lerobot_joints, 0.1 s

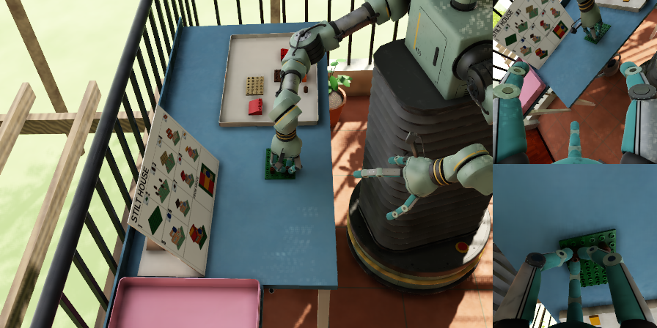R joints 74 1 -85 67 -141 107 -89, 537 46 30, 0 -1 -100, 50 -87 1, 10, tips 0 -12 145, 12 7 146, -11 6 146. L joints -10 67 42 129 -108 95 -131, 386 367 278, 57 -51 -64, -68 -73 -2, 142, tips 0 82 147, 71 -41 147, -71 -41 147. Torso joints 303. Base. Camera 805 1111 1332, -9 -65 -76, -97 23 -9
{"right_j1.pos": 73.7, "right_j2.pos": 1.2, "right_j3.pos": -84.8, "right_j4.pos": 67.0, "right_j5.pos": -141.3, "right_j6.pos": 107.2, "right_j7.pos": -88.6, "right_grip.pos": 7, "right_thumb_x.pos": 0.0, "right_thumb_y.pos": -12.2, "right_thumb_z.pos": 145.5, "right_index_x.pos": 11.7, "right_index_y.pos": 6.5, "right_index_z.pos": 145.7, "right_middle_x.pos": -11.2, "right_middle_y.pos": 6.4, "right_middle_z.pos": 145.8, "left_j1.pos": -10.1, "left_j2.pos": 66.9, "left_j3.pos": 42.5, "left_j4.pos": 128.7, "left_j5.pos": -107.7, "left_j6.pos": 94.5, "left_j7.pos": -131.3, "left_grip.pos": 100, "left_thumb_x.pos": 0.0, "left_thumb_y.pos": 82.0, "left_thumb_z.pos": 146.6, "left_index_x.pos": 71.1, "left_index_y.pos": -41.0, "left_index_z.pos": 146.5, "left_middle_x.pos": -71.1, "left_middle_y.pos": -41.0, "left_middle_z.pos": 146.5, "t1.pos": 302.9, "forward.pos": 0.0, "left.pos": 0.0, "turn_left.pos": 0.0}

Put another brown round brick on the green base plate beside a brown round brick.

{"right_j1.pos": 73.4, "right_j2.pos": 1.1, "right_j3.pos": -84.8, "right_j4.pos": 66.8, "right_j5.pos": -141.4, "right_j6.pos": 106.8, "right_j7.pos": -88.6, "right_grip.pos": 0, "right_thumb_x.pos": 0.0, "right_thumb_y.pos": 1.5, "right_thumb_z.pos": 137.7, "right_index_x.pos": -7.1, "right_index_y.pos": -4.4, "right_index_z.pos": 133.5, "right_middle_x.pos": 7.7, "right_middle_y.pos": -3.9, "right_middle_z.pos": 133.8, "left_j1.pos": -10.1, "left_j2.pos": 66.9, "left_j3.pos": 42.4, "left_j4.pos": 128.6, "left_j5.pos": -107.7, "left_j6.pos": 94.5, "left_j7.pos": -131.3, "left_grip.pos": 100, "left_thumb_x.pos": 0.0, "left_thumb_y.pos": 82.0, "left_thumb_z.pos": 146.6, "left_index_x.pos": 71.1, "left_index_y.pos": -41.0, "left_index_z.pos": 146.5, "left_middle_x.pos": -71.1, "left_middle_y.pos": -41.1, "left_middle_z.pos": 146.5, "t1.pos": 302.9, "forward.pos": 0.0, "left.pos": 0.0, "turn_left.pos": 0.0}
